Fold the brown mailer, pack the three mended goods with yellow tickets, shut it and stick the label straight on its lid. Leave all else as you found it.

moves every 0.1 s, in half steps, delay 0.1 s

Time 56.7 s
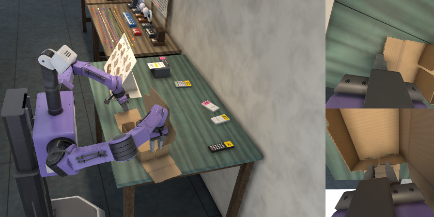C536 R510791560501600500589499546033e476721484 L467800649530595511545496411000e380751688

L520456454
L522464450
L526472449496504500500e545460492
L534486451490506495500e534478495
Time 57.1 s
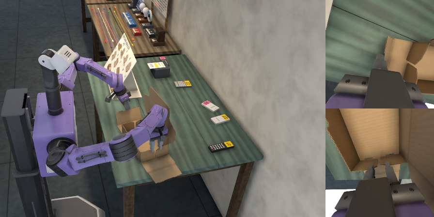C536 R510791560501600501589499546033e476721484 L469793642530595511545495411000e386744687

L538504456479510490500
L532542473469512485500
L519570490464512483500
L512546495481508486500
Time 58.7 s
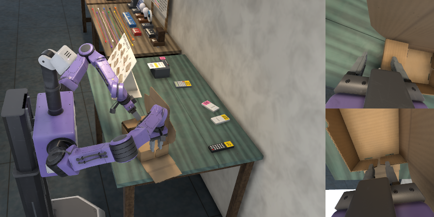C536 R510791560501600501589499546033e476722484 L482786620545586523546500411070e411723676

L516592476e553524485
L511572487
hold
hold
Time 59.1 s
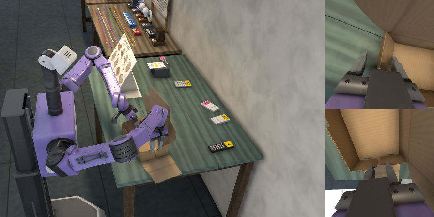C536 R510791560501600501589499546033e476722484 L484799616545586524546500411070e419725672

hold
hold
R502526496 L508504495500502502460
R502522496 L511506493500502502460
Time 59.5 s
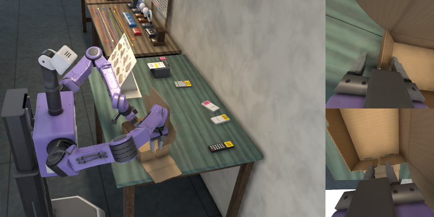C536 R510791560501600501589499546033e476722484 L484800616545586523546500411070e420726672

R500520496 L511506493500500500460
R502520500 L506504499500500500474
R500518502 L506500501
R500518500 L508496495
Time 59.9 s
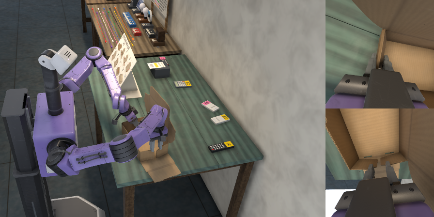C536 R509791560501600500589499546034e476722484 L484800616545586522546499411019e421726672

hold
hold
hold
L506502497502498502500
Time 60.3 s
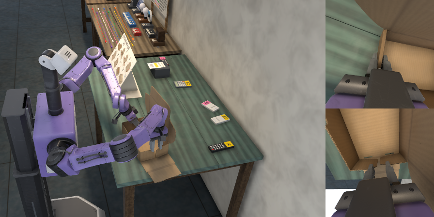C536 R510791560501600500589499546034e476722484 L485799615545587522545499411016e420726672

hold
R502518498
hold
L506504495502498500506
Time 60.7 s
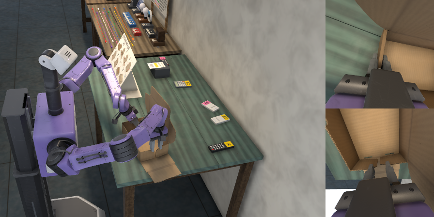C536 R509791560501600500589499546034e476722484 L485799615545587522545500411015e420726672

L508514499504500496500
L508528503505500491500
L508536503507500489500
L508544503
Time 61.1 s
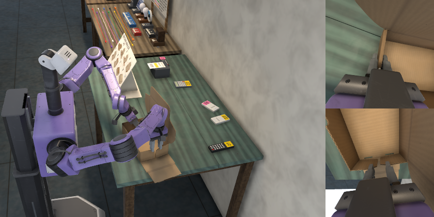C536 R509791560501600500589499546034e476722484 L485800616547585523545499411016e421726672

L506552501
L506554501500498502500
L506546501
hold
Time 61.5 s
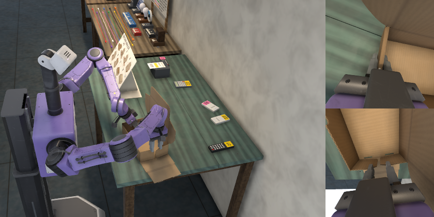C536 R509791560501600500589499546036e476722484 L485804616548584524545500411016e422726671

hold
hold
hold
L509516513520500494500e524498482
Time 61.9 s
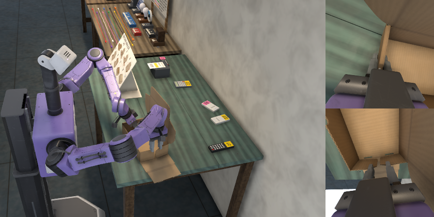C536 R509791560501600500589499546036e476722484 L485804616546585524546500411015e423727671

L508502521536502495510e533480465
L508494527552504495507e545466446
L509490529556504495522
R502518500 L506502526544502496500
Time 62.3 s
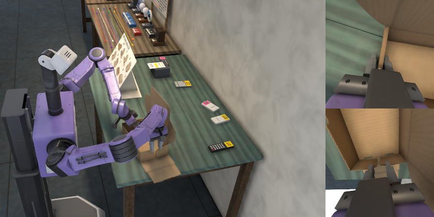C536 R509791560501600501589499546035e476722484 L485803617546581535544513411024e425724668

L506516520528500495507
L505528514
L505534512
L505536510
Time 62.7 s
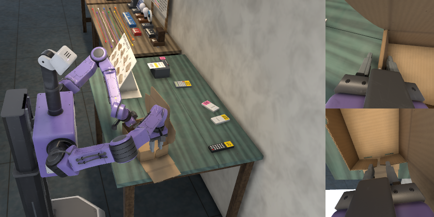C536 R509791559501600501589499546035e476722484 L485802619547576545544525414044e429721662

hold
hold
L507532509
hold
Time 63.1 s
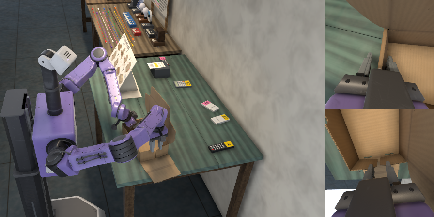C536 R509791559501600501589499546036e476722484 L485802619545577544543524413044e429721662

hold
L507532511
L507534511
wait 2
L507516511
L507500511
L507506511e509498491
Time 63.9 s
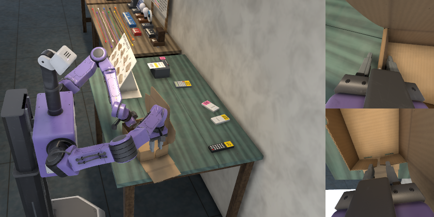C536 R509791560501600501589499546035e476722484 L485802619545578544543524413044e429721663

L507520511
L505534512
L503546512
L503546512
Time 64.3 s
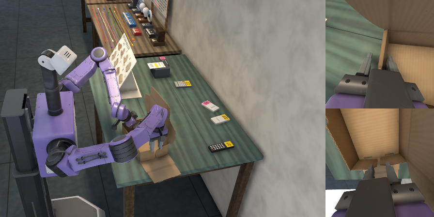C536 R509791559501600501589499546036e476722484 L485802619547576545544525414044e429721662

hold
R506504503500500500500 L506504503500500500500
hold
L509502505504500496500
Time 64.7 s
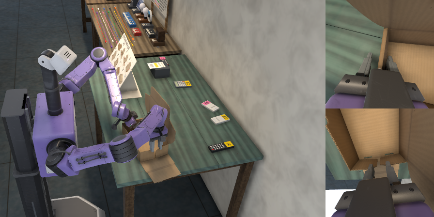C536 R509791559501600501589499546035e476722484 L484803619543579543543524413044e429721663

hold
hold
L508502501493500489500
L510500497482500484482
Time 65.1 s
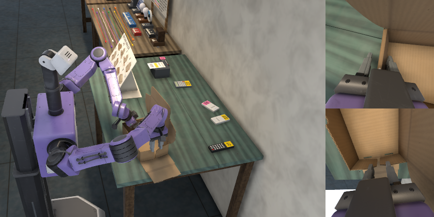C536 R510791560501600501589499546036e476722484 L485802619545578543543524413044e429721663

L509502491468498483500e466532549
L507504489461498487461
L503506490467500493500
L502506496
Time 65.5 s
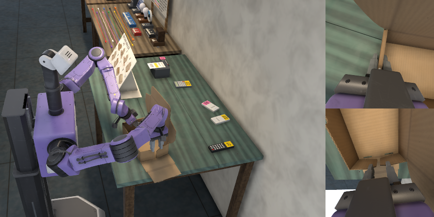C536 R510791560501600501589499546036e476721484 L486802617551581530545505411014e424724669

R502502500 L502500500504500502500
hold
hold
L500502502
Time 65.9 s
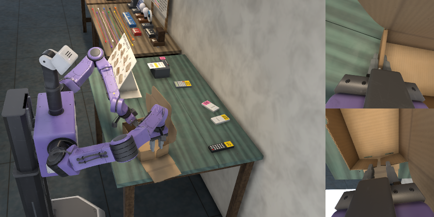C536 R510791560501600501589499546036e476721484 L486802617552581527544502410013e422726671

hold
L500504502502498502510
L496510502501498506504
L494516503497498510500
L492526503497498510500
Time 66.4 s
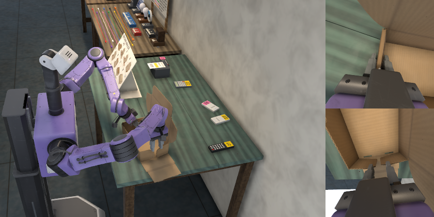C536 R510790560501600501589499546036e476721484 L486802617551581528545503411019e422726671

L494534503
L496532502
L498528502500500502491
L498524502502500500491
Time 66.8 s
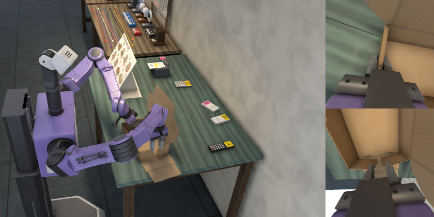C536 R510790560501600501589498546036e476721484 L485804617547584527545503411017e423726671

L498524504502500500493
L498524504504500500493
L498524504504500500493
hold
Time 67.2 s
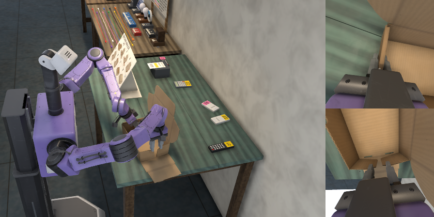C536 R510790560501600501589498546036e476721484 L485804617547585525545502411013e422726671

hold
R500512502 L499516514520500500506
R500518500 L498510522534502499510e535482465
R498520500 L499502530548502500509e545470448
L501498530552504497514e545468444
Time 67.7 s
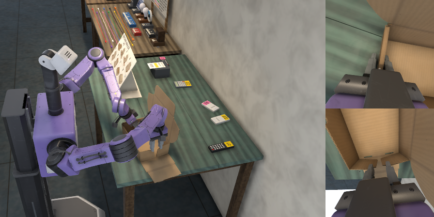C536 R510791560502600501589498546036e476721484 L485804618546584530545507411023e424725670

L500504526542504496500
L500514522528502495508
L499526516
L499532514
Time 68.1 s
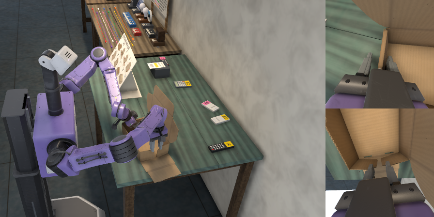C536 R510791559502600501589498546035e476721484 L485802620546576546543526414044e429721663

L499534512
hold
hold
hold
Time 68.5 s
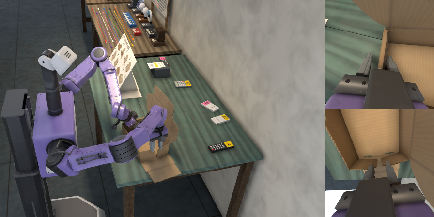C536 R510791559502600501589497546034e476721484 L485803620545576546543527414044e429721662

hold
R500520502 L501528506495500492496
R500522502 L500528500483500493500
R500526502 L500526496474498496496
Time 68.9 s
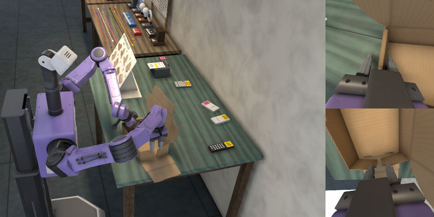C536 R510791559502600501589497546034e476721484 L485803620545577545543526413041e429721663

R500528502 L499524490472498497500
L499520488470498497496e474534541
L501516486470498497500
L501514490478498496497
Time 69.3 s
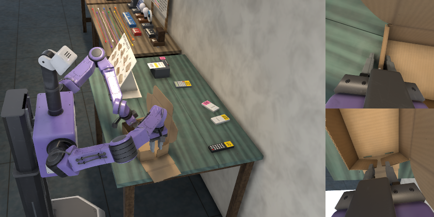C536 R510791559503600501589497546033e476722484 L484804618543584532545511411033e425724668

hold
hold
L502508502500502496500
hold
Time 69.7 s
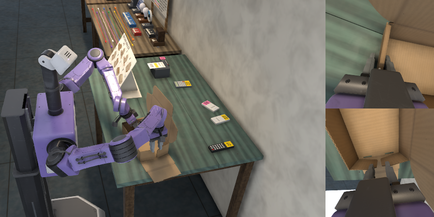C536 R510791559503600501589497546033e476721484 L484805617542587524546502411030e422727672

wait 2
R498530502
R498534502
R498536502
R498532502 L500510502500500498496
R498520502 L500514502
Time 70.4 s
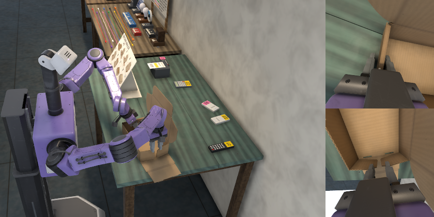C536 R510792559503600501589497546032e476721484 L484805617543587524546502411030e422728672

R500506502 L500518504500502498496
R500492502 L500518504502502498500
R502480498500500504496 L500516504502502498496
R515472470502508502500e492494473
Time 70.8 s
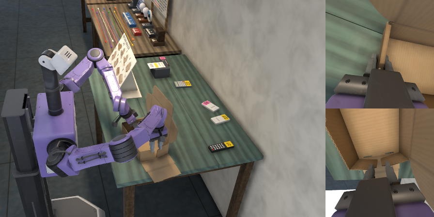C536 R510791559502600501589498546034e475721484 L484805617543587523546501411021e422728672

R531468443504518502496e487498449 L503514506502500496496
R540486428508540499500e484502435 L502514504
R540508430512560499496e484506435 L502514504504500496496
R537526440516574499500
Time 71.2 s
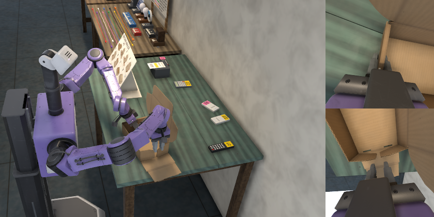C536 R513787553501600503592498538025e474720478 L484805617542588523546501411015e421728672

R533532447518580498496 L503514506504502496496
R533534447518582498500
R533534447518584498496
R533536447518584498500e479510450
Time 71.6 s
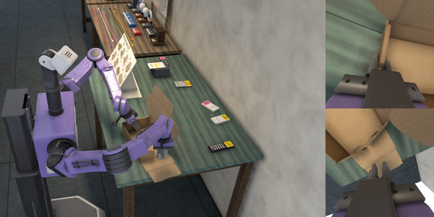C536 R518791543505599511600495497017e471721468 L484805617542588523546501411014e422728672

R534534449518582498497e480512452
R534536449518582498500
R532534449518582498497
R533534447518582498500
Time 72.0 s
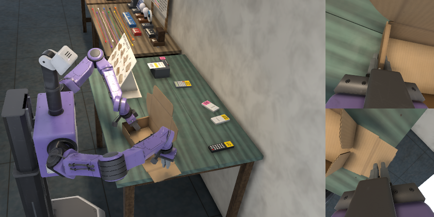C536 R524796534513598517588497452010e467723461 L484805617542588523546502411014e422728672

R532536449518580498497e481504468
R528546455516570497500e490510477
R521558466512554499500
R512558481508534499500
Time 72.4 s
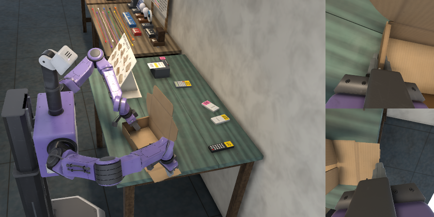C536 R528802526522596519559503419000e464723456 L484805617542588523546501411014e422728672

R507550491
R504532498
hold
hold
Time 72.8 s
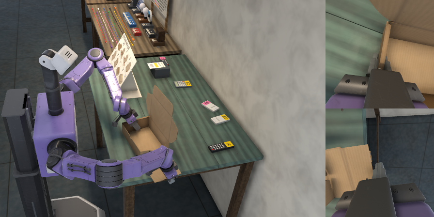C536 R530810523525595519546506411000e465725455 L484805617542588523546502411014e422728672

hold
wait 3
R504502504
hold
hold
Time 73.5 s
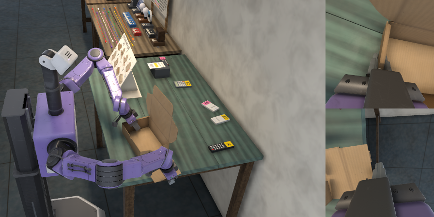C536 R530811523525595519546505412000e465725455 L484805617542588523546501411014e422728672

hold
hold
R499502508
R495504516
R494506523
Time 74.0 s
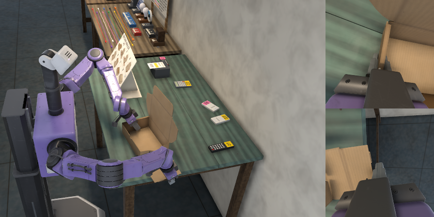C536 R530811524525595519546506411000e466725456 L484805617542588523546502411014e422728672

R492502525
R494486523
R496466518
R494450521e490484501
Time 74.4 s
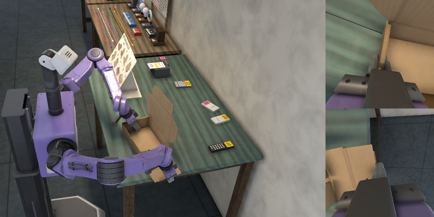C536 R529810527525595518546505411000e467724458 L484805617542588523546502411014e422728672

R488442525e488482501 L503514506502500496506
R485440530500498500500e488480501
R481442532
R477446536
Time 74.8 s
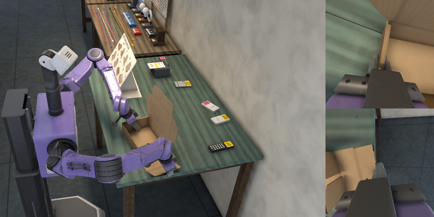C536 R528801529526595518546505411000e465721458 L484805617542588523546501411014e421728672

R476452540
R474460545
R474468551502498502500
R479484556510496505500
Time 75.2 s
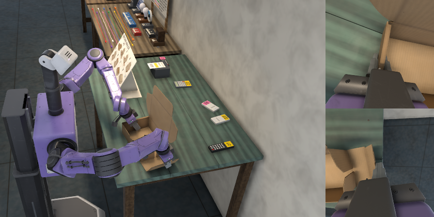C536 R524793535526595519546505411000e463717460 L484805617542588523545501411014e421728673

R485502558521492510500
R494542541531488515500e524560476
R502570518534486519500
R501546510523492508500
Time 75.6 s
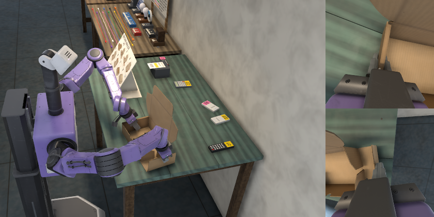C536 R522795543520593530549517415000e465718461 L484805617542588523546501411014e421728672

R495498516508498495500
R485452533494504482500
R480434544486508477500
R478438546486510475500
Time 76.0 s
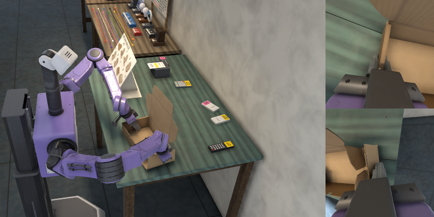C536 R521795545521591535551520416000e466722459 L484805617542588523546501411014e421728673

R480446544486512473523e476430550
R480458542486512473500
R478470542488512475540
R476484544492508479524
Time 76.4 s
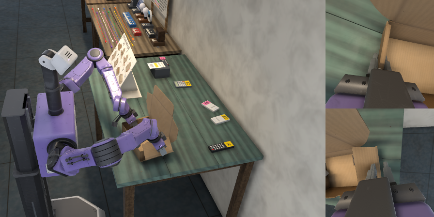C536 R517786552536590525547506412037e462710466 L484805617542588523546501411014e421728673

R478502546497504486528
R480532542499500492500
R481560538e519500553
R487584531e527510552
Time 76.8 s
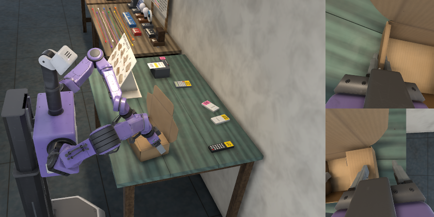C536 R514787559545587523545500411070e460703476 L484805617542588523546501411014e421728672

R488592525e533518551
R493572515
hold
R500520502
